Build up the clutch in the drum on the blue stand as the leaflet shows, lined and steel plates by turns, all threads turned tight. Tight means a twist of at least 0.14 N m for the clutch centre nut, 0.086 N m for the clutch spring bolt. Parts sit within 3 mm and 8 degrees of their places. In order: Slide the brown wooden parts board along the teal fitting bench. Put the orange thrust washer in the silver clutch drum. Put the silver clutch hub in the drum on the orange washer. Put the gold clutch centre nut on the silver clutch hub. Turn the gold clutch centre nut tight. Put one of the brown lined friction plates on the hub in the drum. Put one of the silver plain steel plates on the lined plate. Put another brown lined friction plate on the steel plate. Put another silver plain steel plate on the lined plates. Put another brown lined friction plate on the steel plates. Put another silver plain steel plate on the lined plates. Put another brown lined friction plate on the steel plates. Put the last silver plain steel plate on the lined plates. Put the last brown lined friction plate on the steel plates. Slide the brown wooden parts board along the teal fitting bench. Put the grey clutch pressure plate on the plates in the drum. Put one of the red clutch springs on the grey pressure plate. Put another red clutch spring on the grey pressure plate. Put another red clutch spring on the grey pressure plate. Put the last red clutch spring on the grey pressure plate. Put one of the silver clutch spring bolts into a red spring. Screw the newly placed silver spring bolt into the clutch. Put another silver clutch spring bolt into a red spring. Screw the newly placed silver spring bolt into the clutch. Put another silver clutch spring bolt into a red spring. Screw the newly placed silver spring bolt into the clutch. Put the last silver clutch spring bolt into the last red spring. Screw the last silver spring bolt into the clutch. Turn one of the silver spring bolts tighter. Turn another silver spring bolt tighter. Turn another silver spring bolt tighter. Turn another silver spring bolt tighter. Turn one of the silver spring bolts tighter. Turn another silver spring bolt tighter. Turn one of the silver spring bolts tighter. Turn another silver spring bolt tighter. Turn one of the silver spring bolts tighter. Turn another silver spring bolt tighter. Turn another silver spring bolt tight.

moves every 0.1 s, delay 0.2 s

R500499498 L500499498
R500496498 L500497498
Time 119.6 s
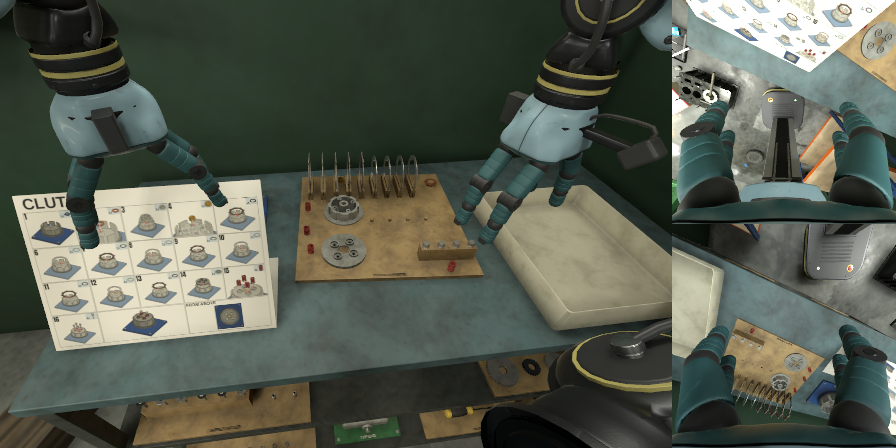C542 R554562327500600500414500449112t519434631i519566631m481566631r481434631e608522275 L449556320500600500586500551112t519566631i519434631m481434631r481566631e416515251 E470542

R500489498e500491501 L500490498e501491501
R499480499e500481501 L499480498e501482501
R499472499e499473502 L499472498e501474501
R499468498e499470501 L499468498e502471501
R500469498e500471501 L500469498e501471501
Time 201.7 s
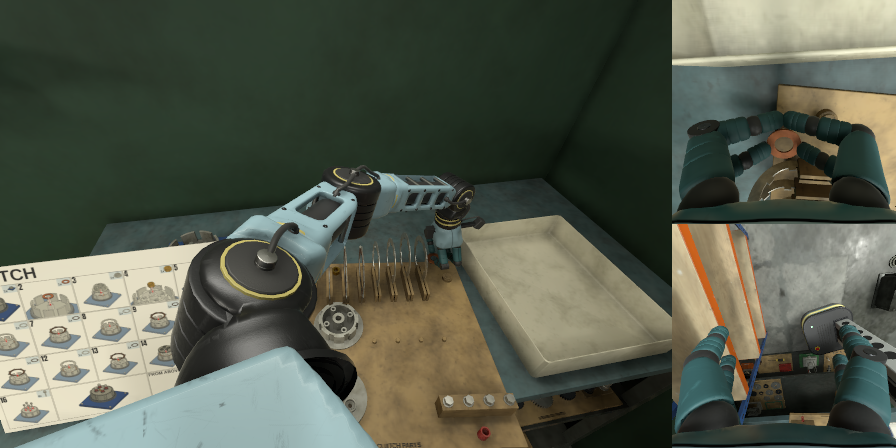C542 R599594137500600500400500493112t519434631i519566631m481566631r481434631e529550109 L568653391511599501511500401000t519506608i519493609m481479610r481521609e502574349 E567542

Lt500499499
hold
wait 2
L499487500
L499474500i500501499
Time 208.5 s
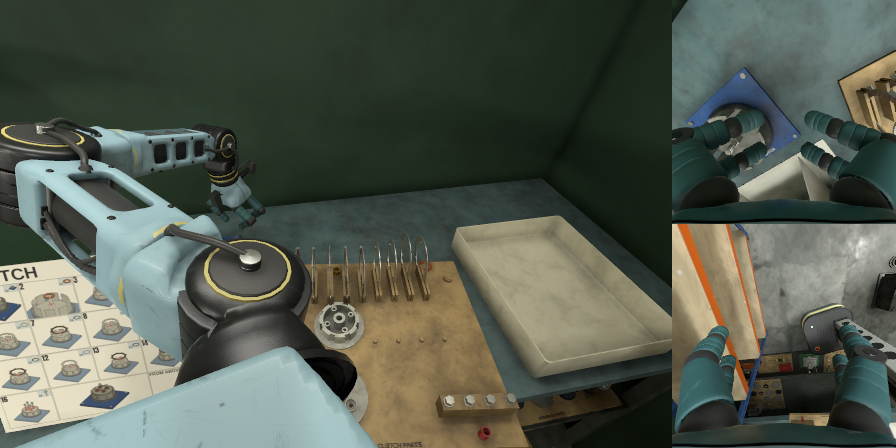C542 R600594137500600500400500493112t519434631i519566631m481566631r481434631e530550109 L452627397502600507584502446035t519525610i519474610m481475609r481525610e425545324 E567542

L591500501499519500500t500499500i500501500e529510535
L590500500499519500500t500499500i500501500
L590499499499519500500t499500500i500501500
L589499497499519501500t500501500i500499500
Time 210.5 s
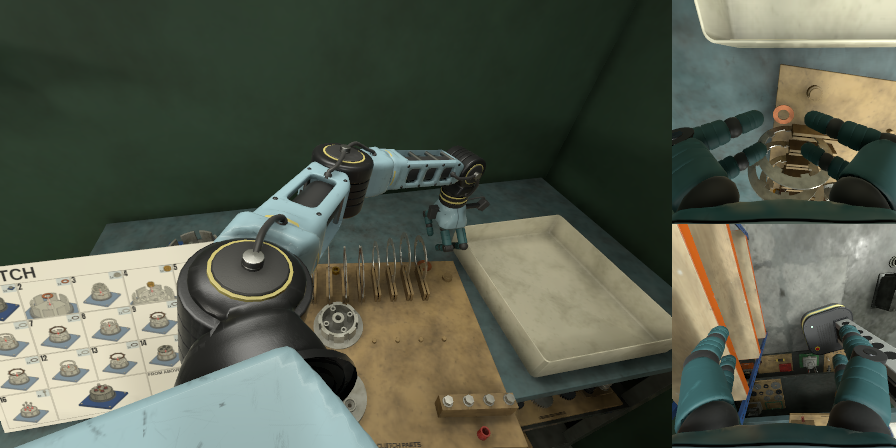C542 R599594137500600500400500493112t519434631i519566631m481566631r481434631e529550109 L564644390501600499516499401035t518525610i519474610m481475609r481525610e501568351 E567542

hold
hold
hold
hold
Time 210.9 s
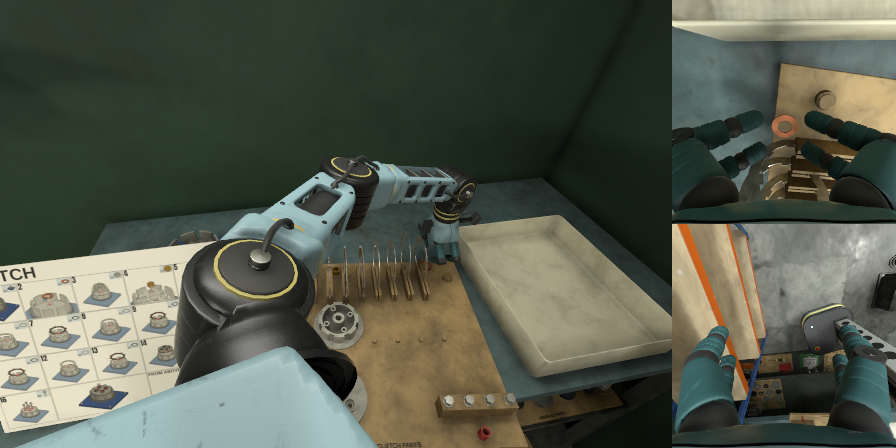C542 R599594137500600500400500493112t519434631i519566631m481566631r481434631e529550109 L563651390502600500516499401035t518525610i519474610m481475609r481525610e502571350 E567542

hold
hold
hold
L498499499
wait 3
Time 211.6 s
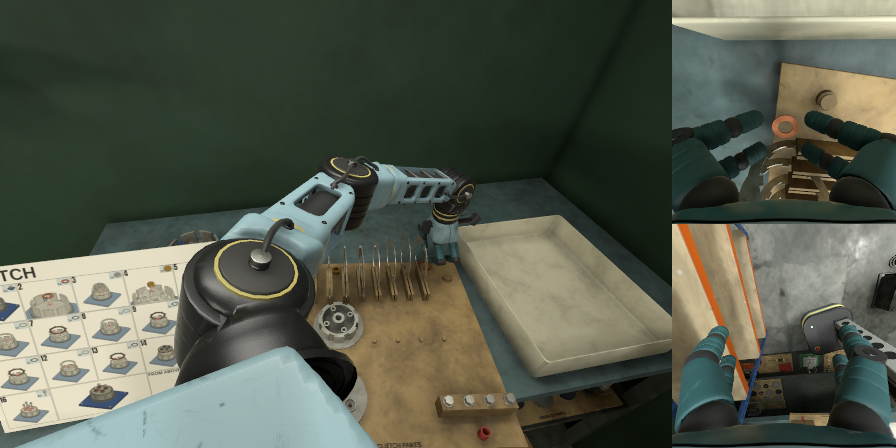C542 R599594137500600500400500493112t519434631i519566631m481566631r481434631e529550109 L563651390502600500516500401035t518525610i519474610m481475609r481525610e501571350 E567542

hold
L499501500
L499503500
L498505499
L498507499
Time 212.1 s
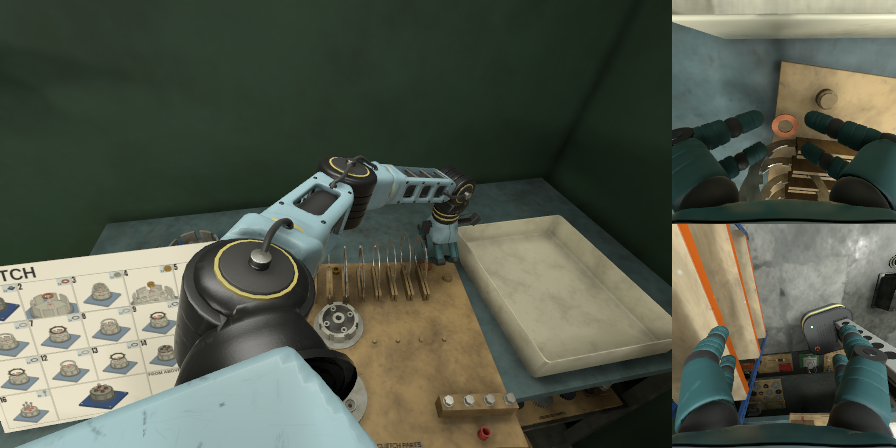C542 R599594137500600500400500493112t519434631i519566631m481566631r481434631e529550109 L563651390502600500516500401035t518525610i519474610m481475609r481525610e501571350 E567542

L498507499
L499507499
L499507499
L499508498
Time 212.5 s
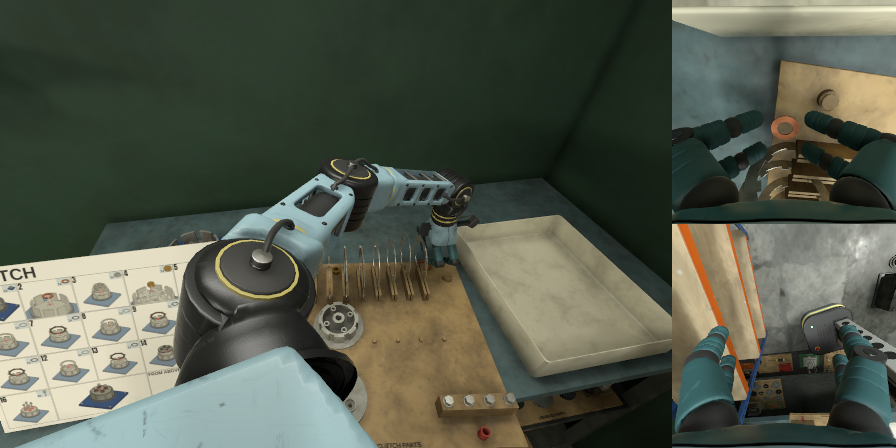C542 R599594137500600500400500493112t519434631i519566631m481566631r481434631e529550109 L562653390502600500516500401035t518525610i519474610m481475609r481525610e502572349 E567542

L499508498
L499507499
L499507500
L499507500
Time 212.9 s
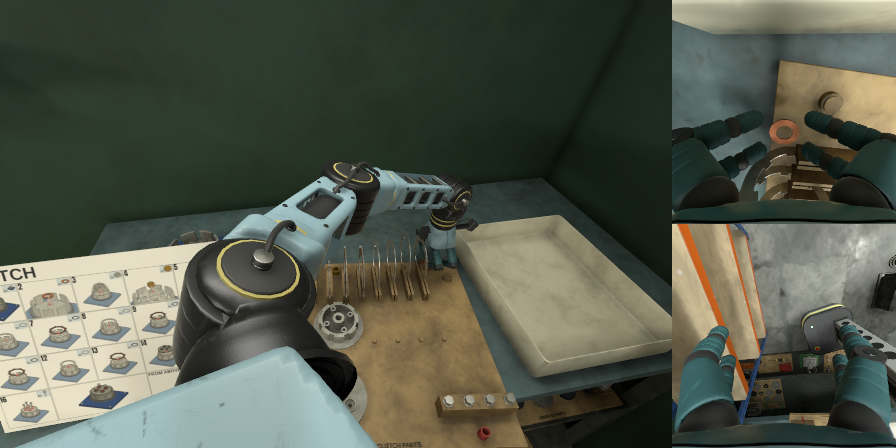C542 R599594137500600500400500493112t519434631i519566631m481566631r481434631e529550109 L562656390502600500516500401035t518525610i519474610m481475609r481525610e502573349 E567542

L499507500
L499507500
L499507499
L499507499
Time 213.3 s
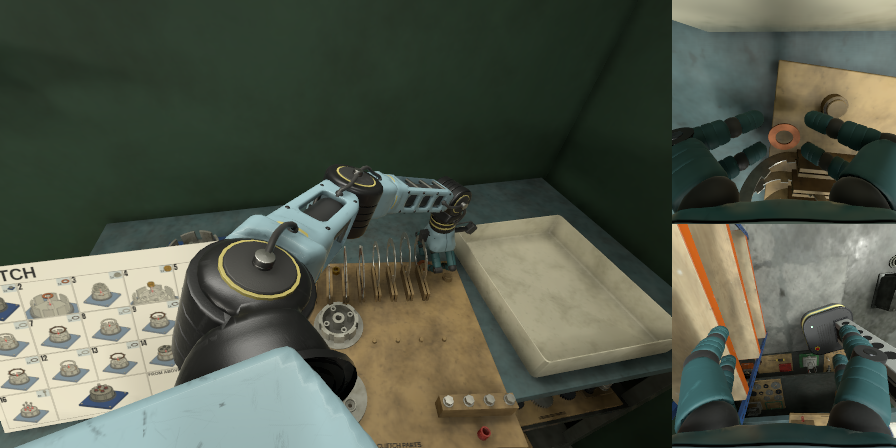C542 R599594137500600500400500493112t519434631i519566631m481566631r481434631e529550109 L562658390502600500516500401035t518525610i519474610m481475609r481525610e503575348 E567542

L499506500
L499504500
hold
hold
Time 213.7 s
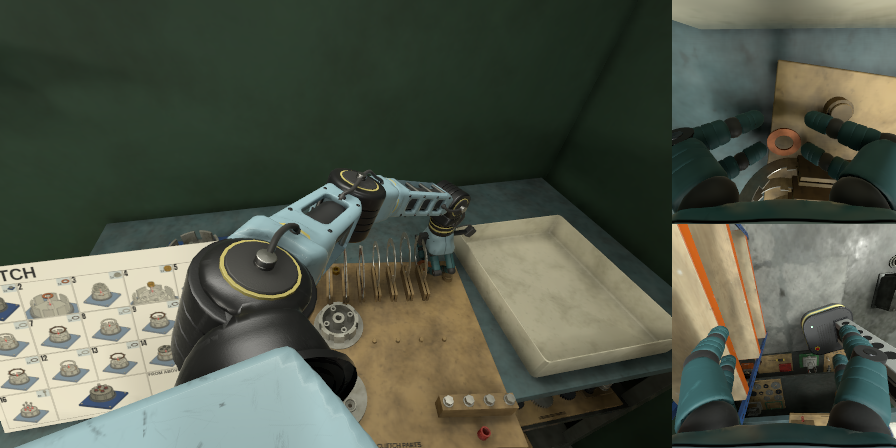C542 R599594137500600500400500493112t519434631i519566631m481566631r481434631e529550109 L562660390502600500516500401035t518525610i519474610m481475609r481525610e505576347 E567542

hold
Lt500496500i500504500m500505500r500495500
hold
Lt500496500
Lt500494500i500506500m500505500r500495500
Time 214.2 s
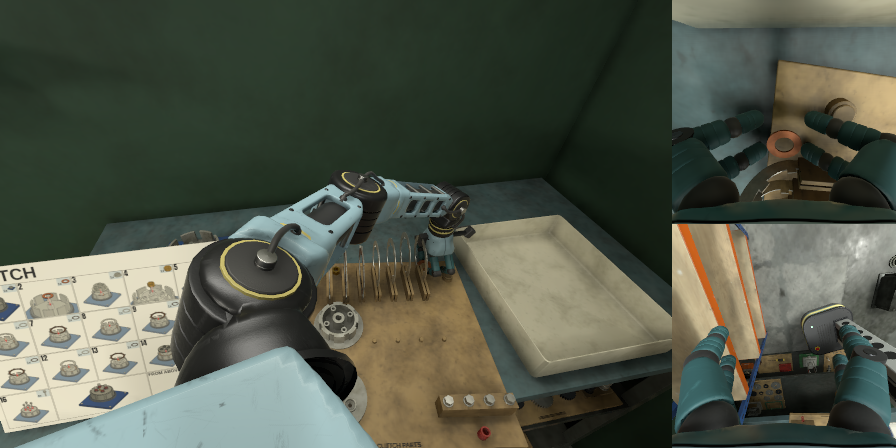C542 R599594137500600500400500493112t519434631i519566631m481566631r481434631e529550109 L562661390502600500516500401030t518523610i519477610m481478609r481522609e505576347 E567542

Li500506500m500505500r500495500
Lt500494499i500506499m500500499r500499499
Lt500494499i500506499m500500499
Lt500495500i500506500
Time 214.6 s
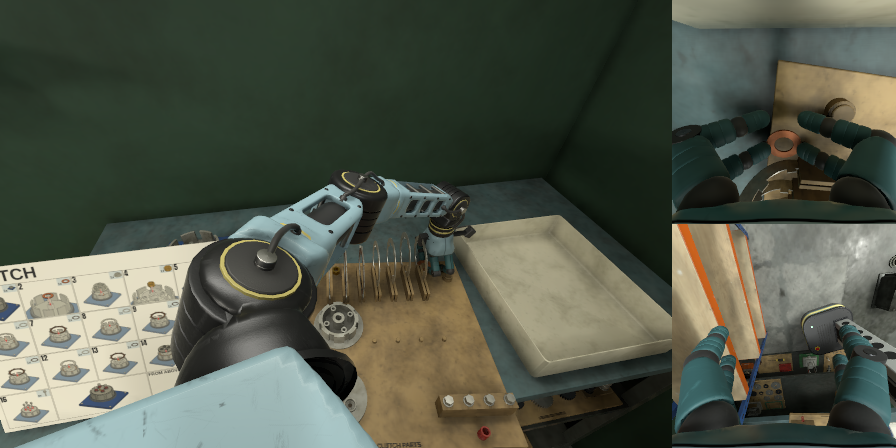C541 R599594137500600500400500493112t519434631i519566631m481566631r481434631e529550109 L562660390502600500516500401020t518518610i519482610m481479610r481521610e505576347 E567542

Lt500495500i500505500
Lt500495500i500505500
Lt500495500i500505500
Lt500495500i500505500
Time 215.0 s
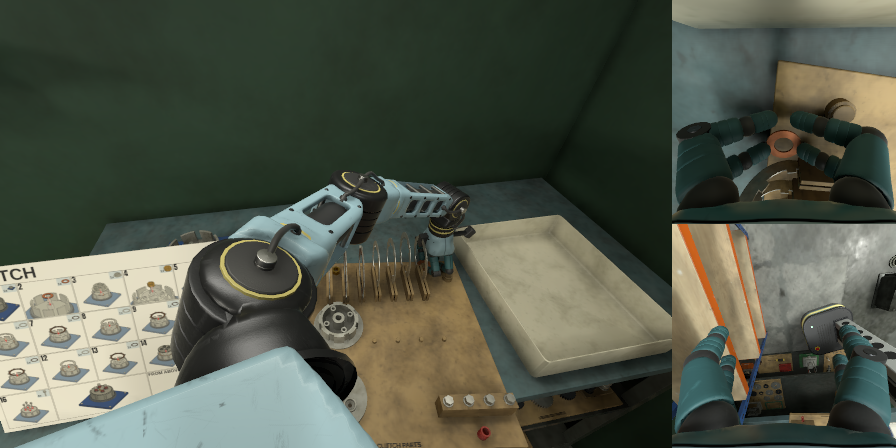C542 R599594137500600500400500493112t519434631i519566631m481566631r481434631e529550109 L562661390502600500516500401007t518511609i519488609m481479609r481521609e505576347 E567542

Lt500495500i500505500
Lt500500499i500501500m500501500
Lt500500498i500502497m500504498r500496498
Lt500500499i500501498m500503499r500497499
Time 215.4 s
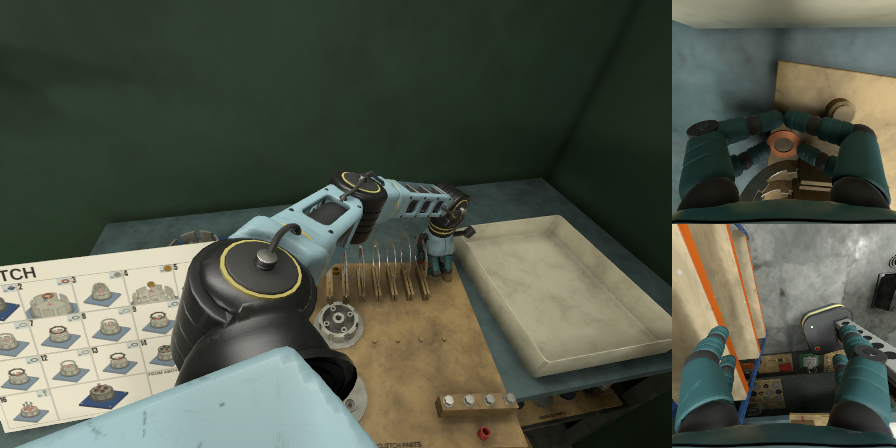C542 R599594137500600500400500493112t519434631i519566631m481566631r481434631e529550109 L562661390502600500516500401000t518507609i519492610m481479609r481521609e505576347 E567542

Lt500498498i500503497m500505497r500495497
Lt500499500i500501499m500504498r500496498
Lm500503499r500497499
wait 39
L499497500
L499494500
L499490500
L499488499r500497498
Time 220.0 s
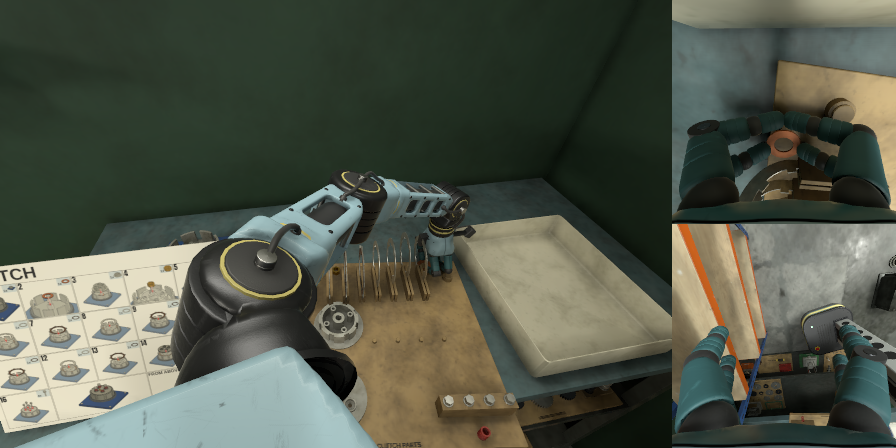C542 R599594137500600500400500493112t519434631i519566631m481566631r481434631e529550109 L562660390502600500516500401000t518507608i519493608m481479609r481521609e504576347 E567542

L500487500
L501487500
L503486500
L504486500
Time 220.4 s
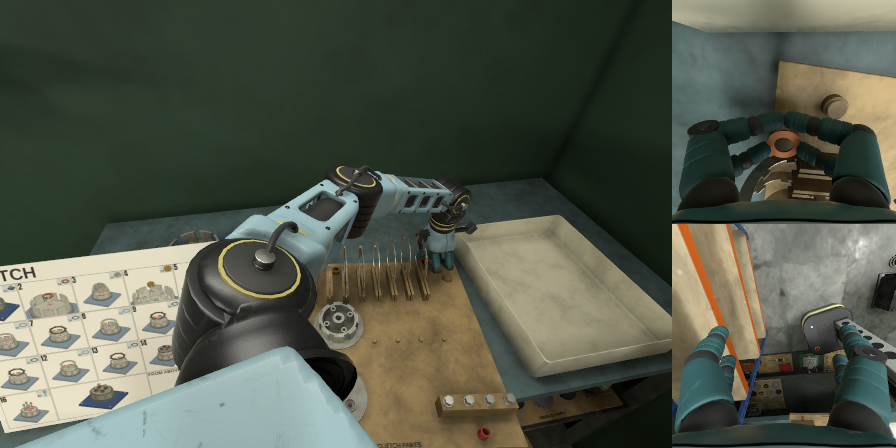C542 R599594137500600500400500493112t519434631i519566631m481566631r481434631e529550109 L563657390502600500516500401000t518507608i519493608m481479609r481521609e503574349 E567542

L505486500m500503498
L505487501
L506487501
L506486501
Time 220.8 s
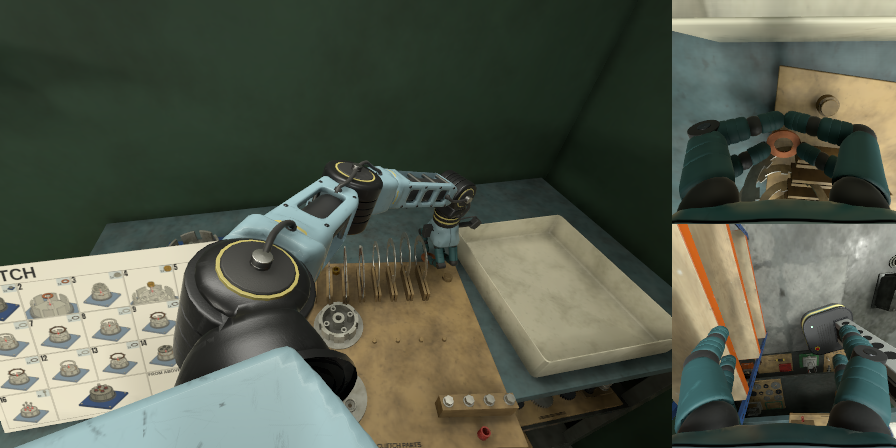C542 R599594137500600500400500493112t519434631i519566631m481566631r481434631e529550109 L564652390502600500516500401000t518507608i519493608m481479609r481521609e503572349 E567542

L506486501
L506486501
L506487501
L505487501
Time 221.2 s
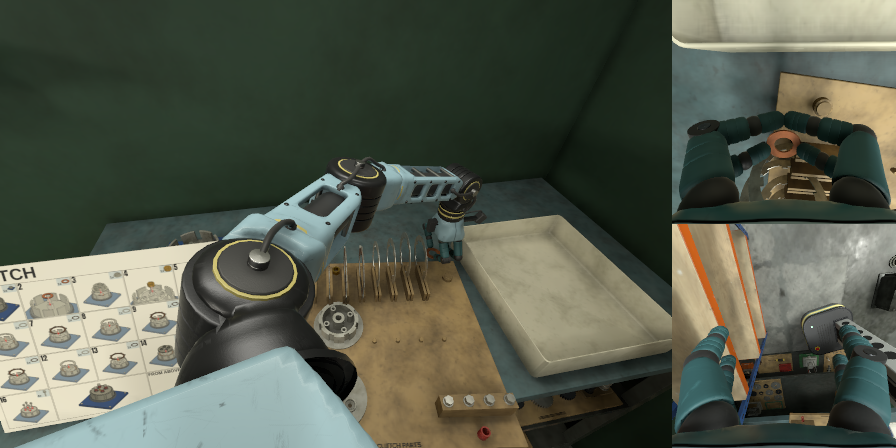C542 R599594137500600500400500493112t519434631i519566631m481566631r481434631e529550109 L566648391502600500516500401000t518507608i519493608m481479609r481521609e505571349 E567542

L504487500
L504487500
L503486500
L502486500
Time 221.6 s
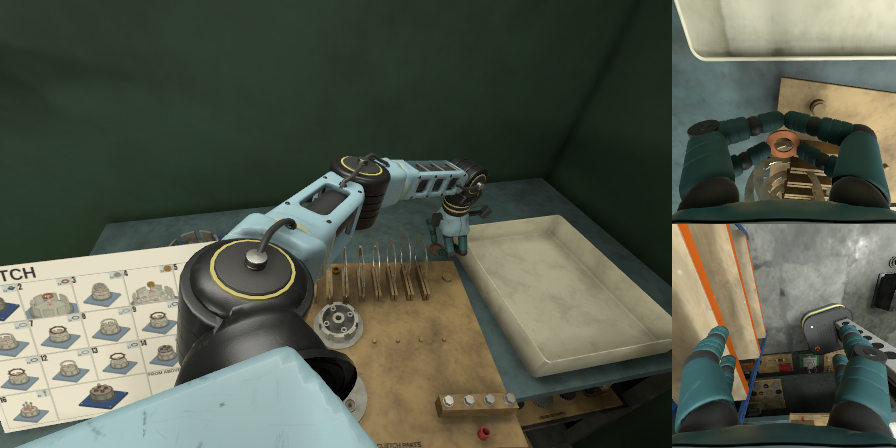C542 R599594137500600500400500493112t519434631i519566631m481566631r481434631e529550109 L568645391502600500516500401000t518507608i519493608m481479609r481521609e506569349 E567542

L500486500
L499487500
L499486500
L499486500
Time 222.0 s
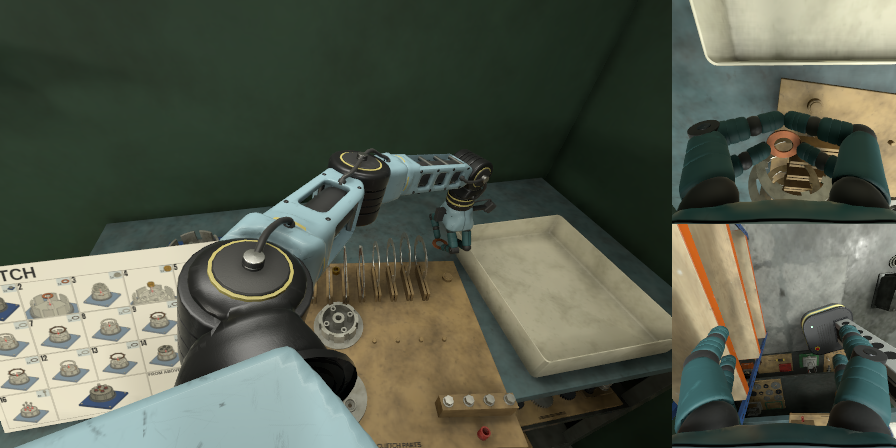C542 R599594137500600500400500493112t519434631i519566631m481566631r481434631e529550109 L569640391502600500516500401000t518507608i519493608m481479609r481521609e505568349 E567542

L499486499
L499487500
L499487499
L499487499
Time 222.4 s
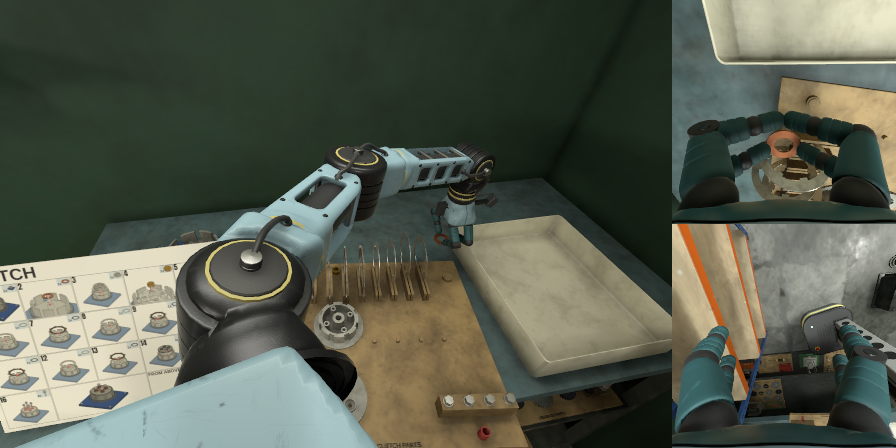C542 R599594137500600500400500493112t519434631i519566631m481566631r481434631e529550109 L569636391502600500516500401000t518507608i519493608m481479609r481521609e504566350 E567542

L499486499
L499487500
L499487500
L499487500
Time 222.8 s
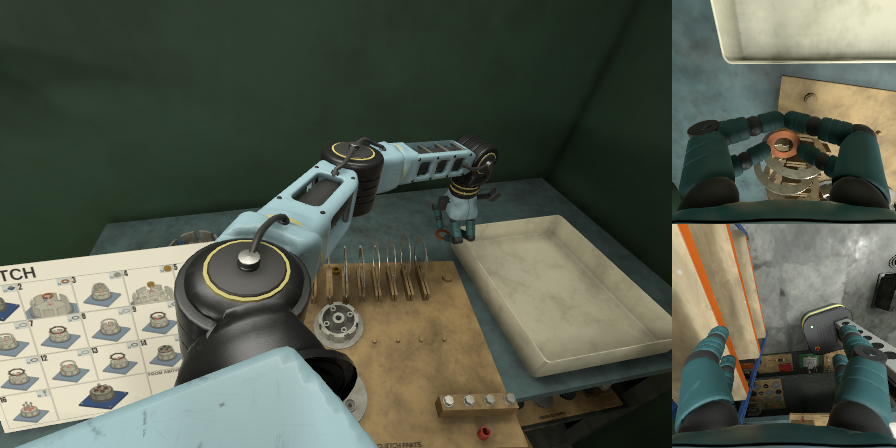C542 R599594137500600500400500493112t519434631i519566631m481566631r481434631e529550109 L569632391502600500516500401000t518507608i519493608m481479609r481521609e503564351 E567542

L499486500
L499487500
L499490500
L499494499
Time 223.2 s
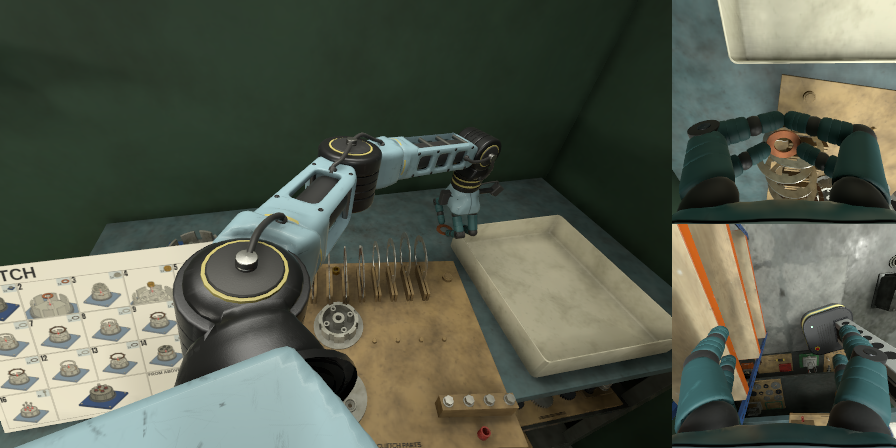C542 R599594137500600500400500493112t519434631i519566631m481566631r481434631e529550109 L569629391502600500516500401000t518507608i519493608m481479609r481521609e503563351 E567542

hold
hold
hold
hold
hold
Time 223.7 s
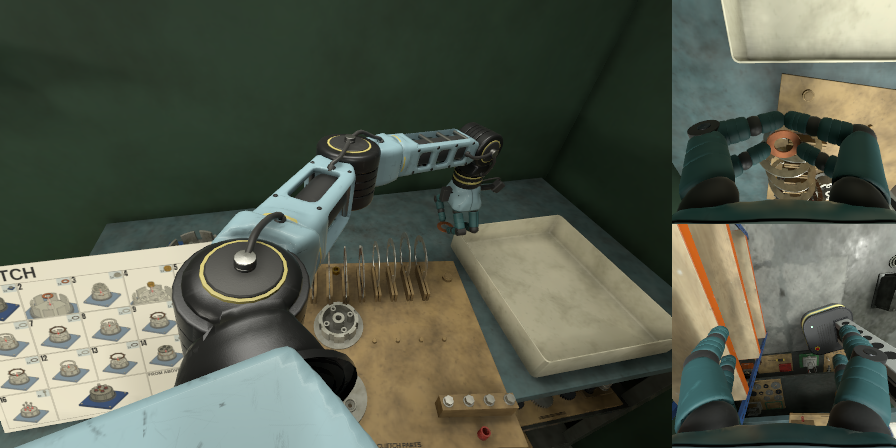C542 R599594137500600500400500493112t519434631i519566631m481566631r481434631e529550109 L569627391502600500516500401000t518507608i519493608m481479609r481521609e503563351 E567542

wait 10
L493499502
L487499505500499500500
L481499508500498500500
L476500510500497500500
L472500512500497500500
L468500513500496500500
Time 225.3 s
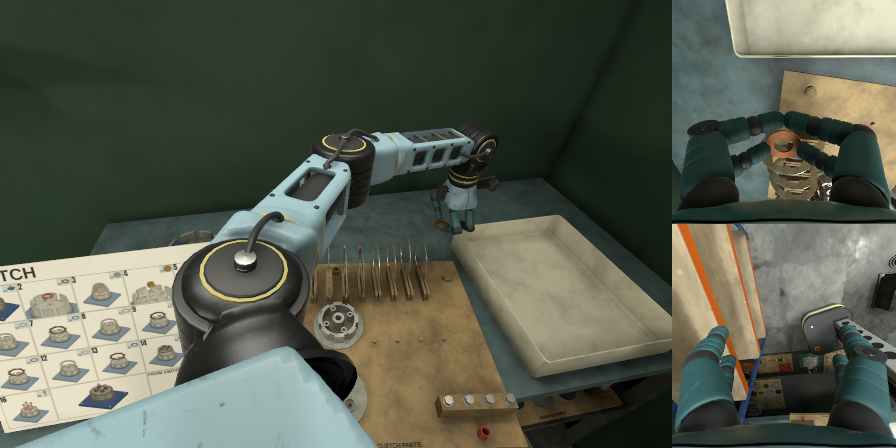C542 R599594137500600500400500493112t519434631i519566631m481566631r481434631e529550109 L565627393502600500517500401000t518507608i519493608m481479609r481521609e499562352 E567542

L464499514500496500500
L461499515500495500500
L457499516500494500500
L454499517501493500500
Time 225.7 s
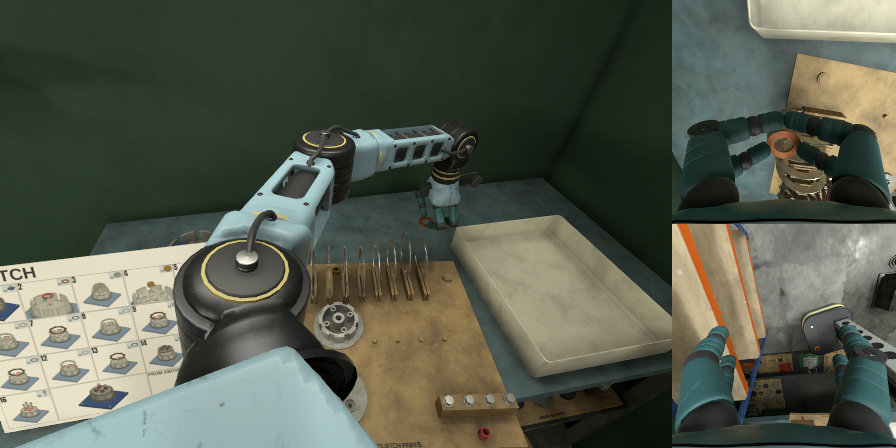C542 R599594137500600500400500493112t519434631i519566631m481566631r481434631e529550109 L554627397502600501521500402000t518507608i519493608m481479609r481521609e490562354 E567542

L452499516501492500500
L451500516501492500500
L451499515500491499500
L451499514500491499500
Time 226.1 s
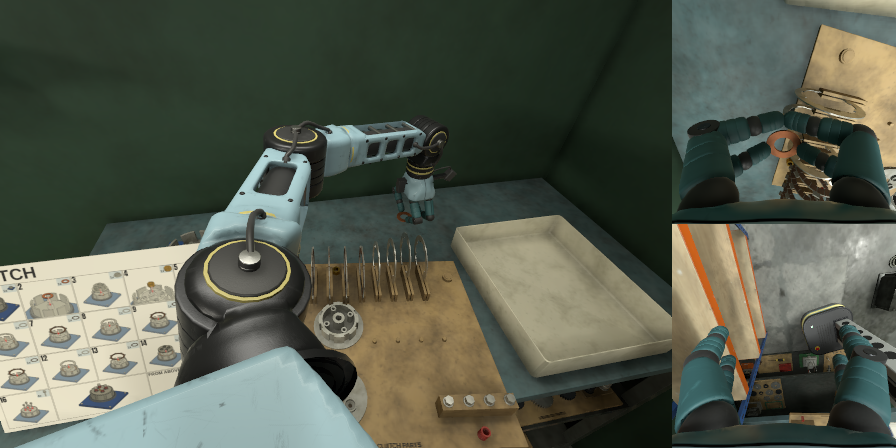C542 R599594137500600500400500493112t519434631i519566631m481566631r481434631e529550109 L542627402502600502528501404000t518507608i519493608m481479609r481521609e479560355 E567542

L451499513500491499500
L450499513500491500500
L450499512501491500500
L450500511501490500500
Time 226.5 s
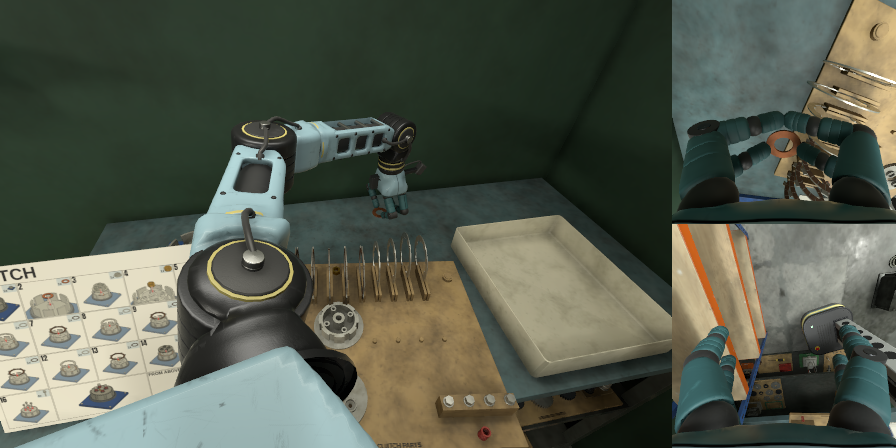C542 R600594137500600500400500493112t519434631i519566631m481566631r481434631e529550109 L527627406503600502537501407000t518507608i519493608m481479609r481521609e469558354 E567542

L450499508501490500500
L449499506500490500500
L449499504500491500500
L449499502500491499500
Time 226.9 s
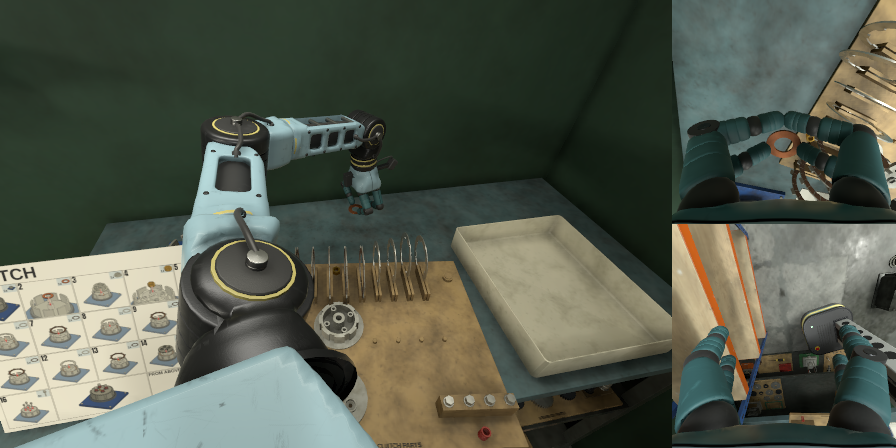C542 R600594137500600500400500493112t519434631i519566631m481566631r481434631e529550109 L512627410503600503547502412000t518507608i519493608m481479609r481521609e460555351 E567542

L449499500500492499500
L449499498501492499500e468492485
L449499495501492500500e470492484
L449499493500492500500
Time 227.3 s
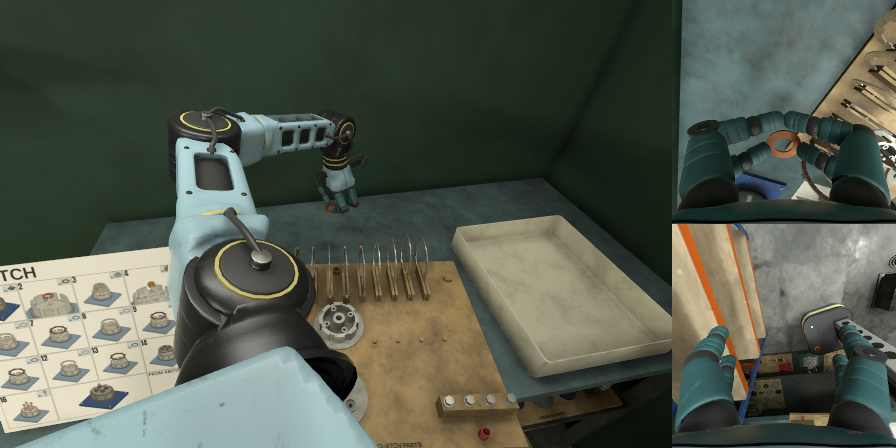C542 R600594137500600500400500493112t519434631i519566631m481566631r481434631e530550109 L497627411504600504555501416000t518507608i519493608m481479609r481521609e450552348 E567542

L449500491500492500500
L449500490500492499500
L450499489500492499500
L450499489500492499500
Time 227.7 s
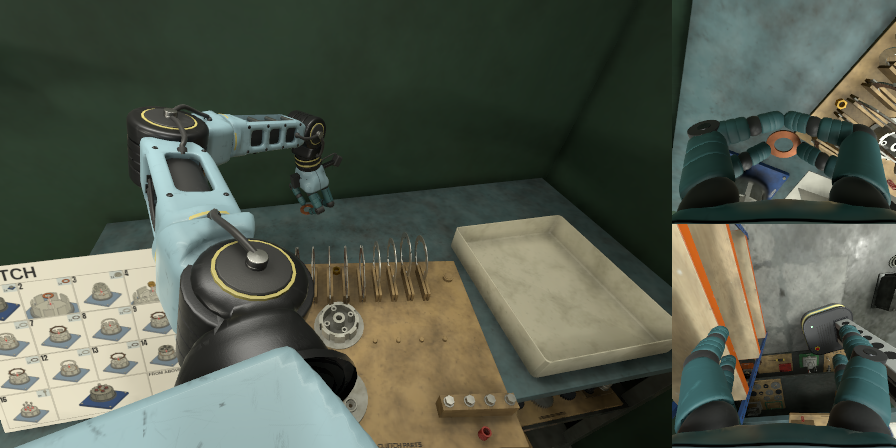C542 R600594137500600500400500493112t519434631i519566631m481566631r481434631e530550109 L481627409504600505562502421000t518507608i519493608m481479609r481521609e441549342 E567542

L450499489500493500500
L451499489500493500500e478494478
L451500488500493500500e479498479
L451500489500492499500e481498480
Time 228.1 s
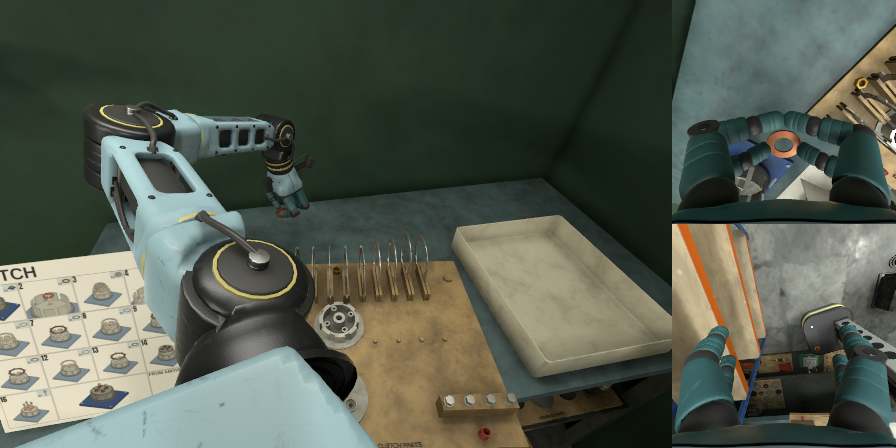C542 R600594137500600500400500493112t519434631i519566631m481566631r481434631e530550109 L466627406504600506568501427000t518507608i519493608m481479609r481521609e434546336 E567542

L450500489500492499500e483496480
L450500489500492499500e484497480
L450499489500493500500e485498480
L451499488500493500500
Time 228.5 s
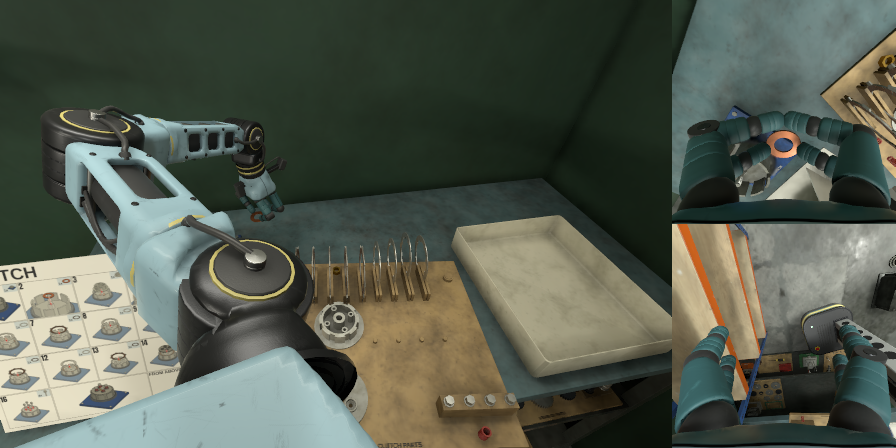C542 R600594137500600500400500493112t519434631i519566631m481566631r481434631e530550109 L451627402505600506574501432000t518507608i519493608m481479609r481521609e429545329 E567542

L451500488500493500500
L451500489500492500500
L452500489500493500500
L453499490500493500500
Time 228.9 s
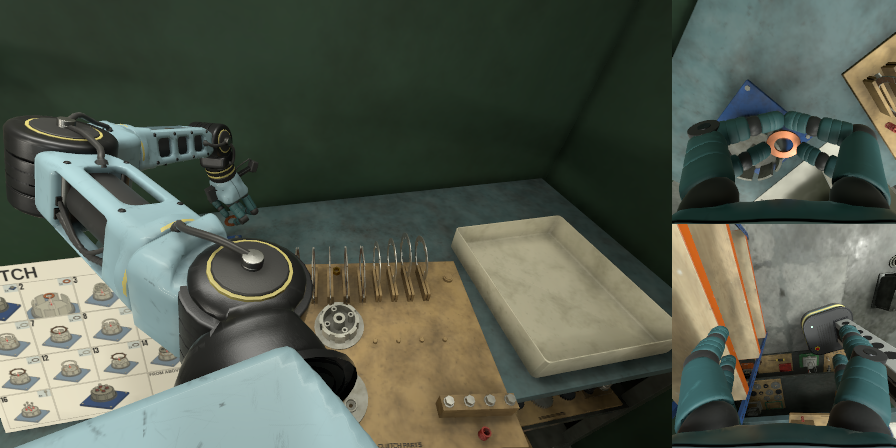C542 R600594137500600500400500493112t519434631i519566631m481566631r481434631e530550109 L435627399505600507579501438000t518507608i519493608m481479609r481521609e425545324 E567542

L457500490500493500500
L460502491501494499500
L466507492501495500500
L472513494500496500500
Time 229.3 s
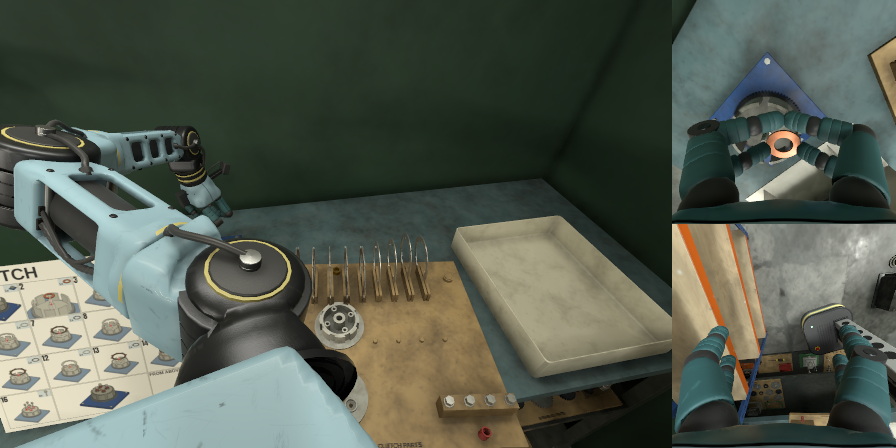C542 R600594137500600500400500493112t519434631i519566631m481566631r481434631e530550109 L421627396505600507583500444000t518507608i519493608m481479609r481521609e422546320 E567542

L482517496500497500500
L489519498
L495518499e500513502
L498516499
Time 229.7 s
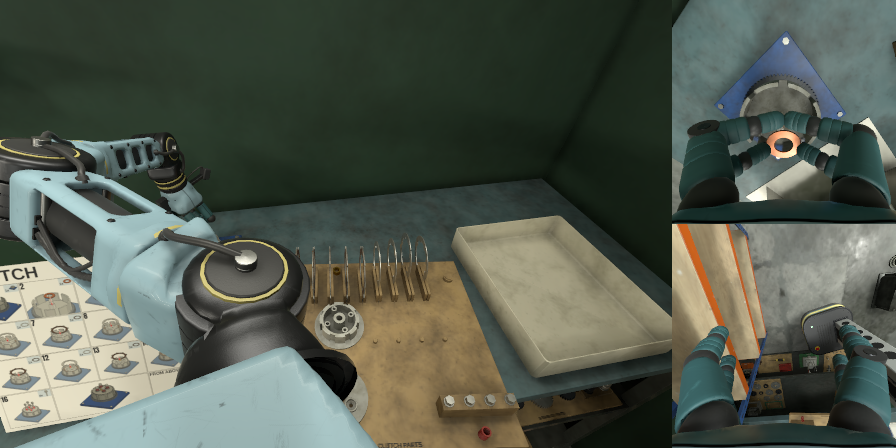C541 R600594137500600500400500493112t519434631i519566631m481566631r481434631e530550109 L413631394505600508585499448000t518507608i519493608m481479609r481521609e422549320 E567542

hold
hold
L500502500
hold
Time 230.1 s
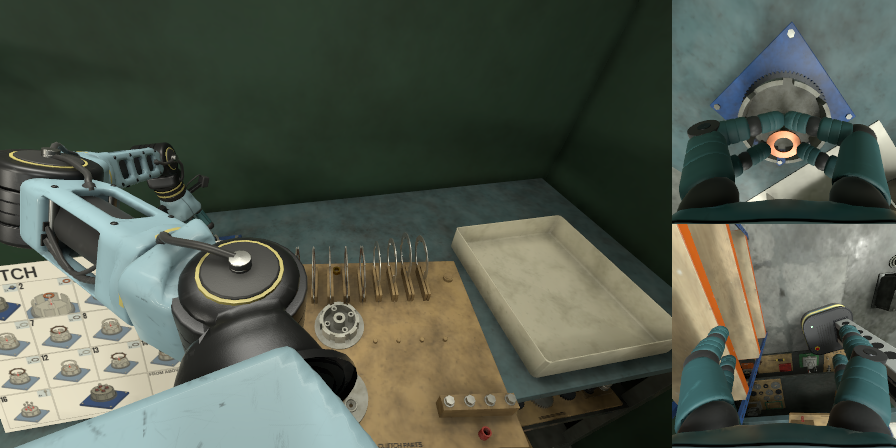C542 R600594137500600500400500493112t519434631i519566631m481566631r481434631e530550109 L412636394505600508586500448000t518507608i519493608m481479609r481521609e422552320 E567542

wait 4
L501500499
L502500499
hold
hold
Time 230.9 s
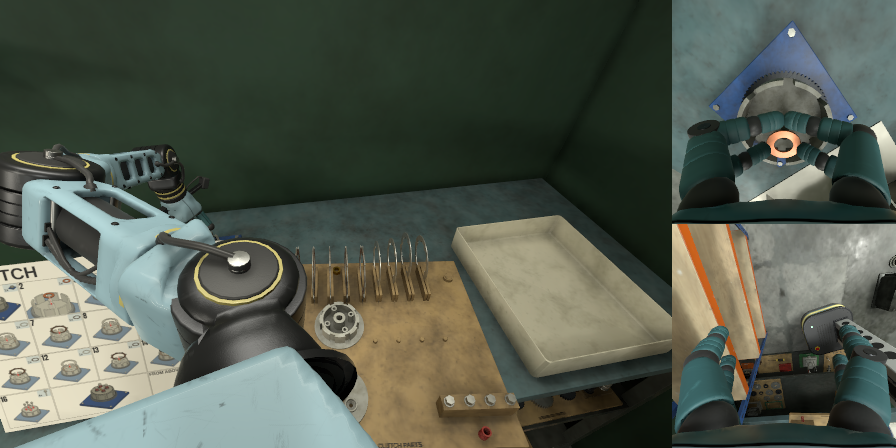C542 R600594137500600500400500493112t519434631i519566631m481566631r481434631e530550109 L412636394505600508586500448000t518507608i519493608m481479609r481521609e422552320 E567542

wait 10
L500501500
L500502500
L501504500
L501506500
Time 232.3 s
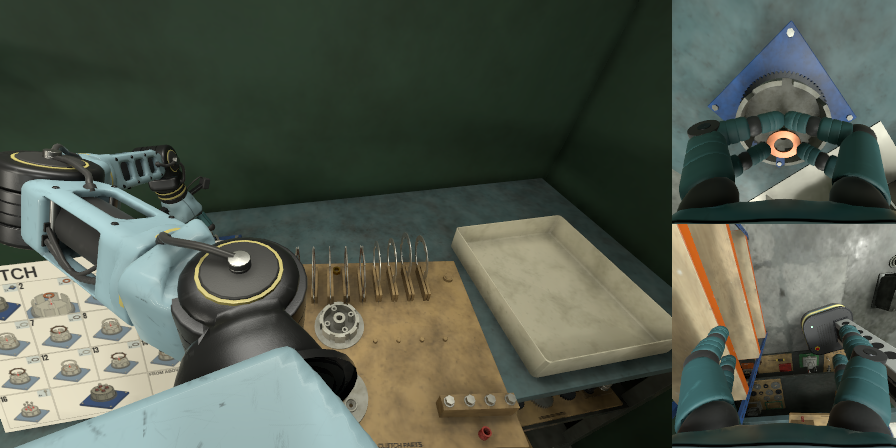C542 R600594137500600500400500493112t519434631i519566631m481566631r481434631e530550109 L412637394505600508586500448000t518507608i519493608m481479609r481521609e422552320 E567542

L500507500
L500507500
L500507500
L500507500
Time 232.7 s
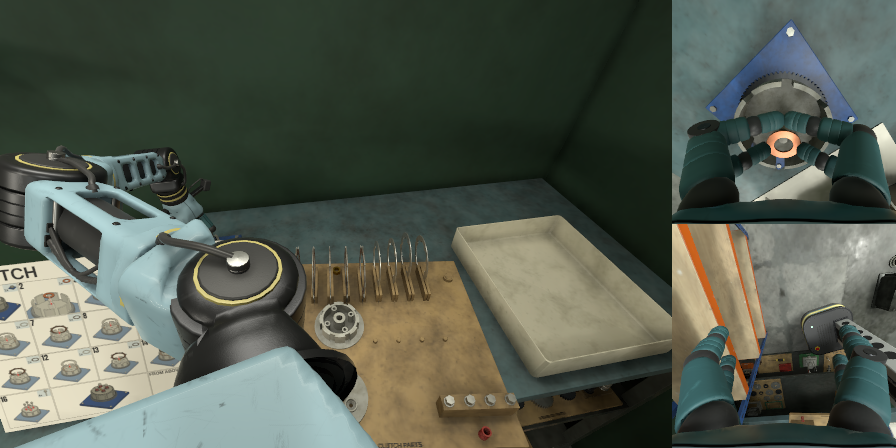C542 R600594137500600500400500493112t519434631i519566631m481566631r481434631e530550109 L412638394505600508586500448000t518507608i519493608m481479609r481521609e422553321 E567542

L501507500
L500507499
L500508499
L500508499
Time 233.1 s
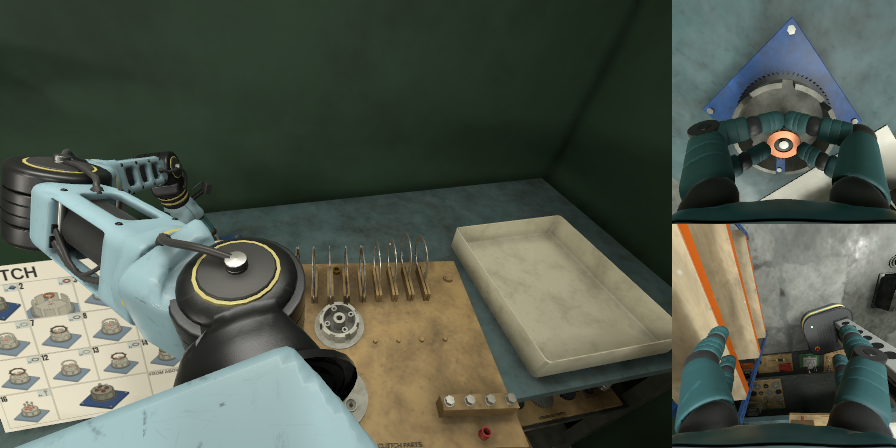C542 R600594137500600500400500493112t519434631i519566631m481566631r481434631e530550109 L412641394505600508586500448000t518507608i519493608m481479609r481521609e422554321 E567542

L501507500
L501507500
L501507500
L500507500
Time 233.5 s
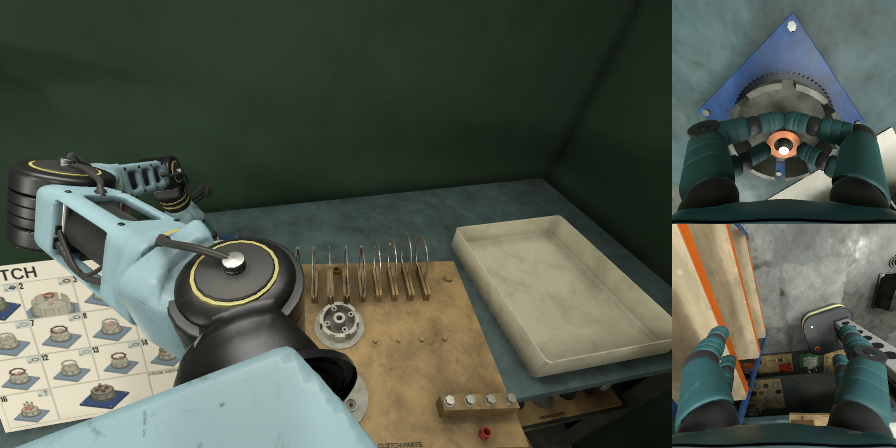C542 R600594137500600500400500493112t519434631i519566631m481566631r481434631e530550109 L412643394505600508586500448000t518507608i519493608m481479609r481521609e423556322 E567542

L500507500
L500508500
L500508500
L500507499
